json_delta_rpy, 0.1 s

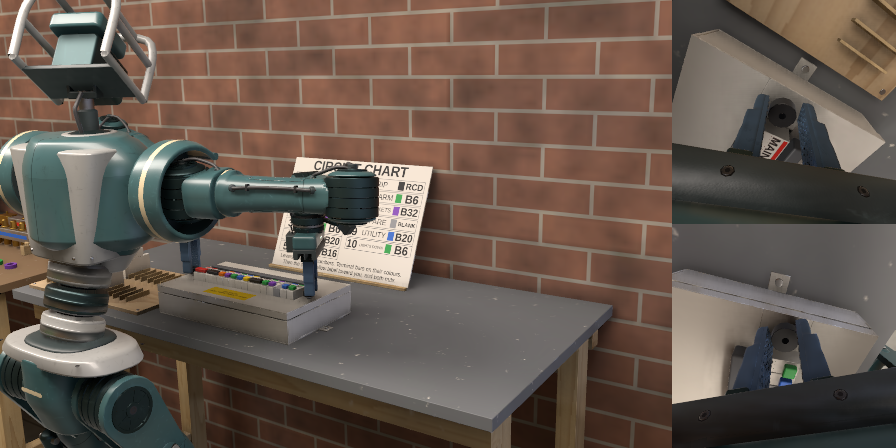R 311 -293 82, 0 0 -100, -88 -47 0, 23. L 306 50 81, 0 0 -100, 95 31 0, 29. Base. Camera -883 -1242 569, 78 58 -23, 59 -81 -3

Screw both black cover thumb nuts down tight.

{"right": {"position": {"x": -0.6, "y": -0.4, "z": 0.0}, "rotation": {"roll": -0.1, "pitch": 0.0, "yaw": -10.9}, "grip": 0.16}, "left": {"position": {"x": 0.1, "y": 0.0, "z": 0.0}, "rotation": {"roll": 0.2, "pitch": 0.4, "yaw": 7.6}, "grip": 0.16}}
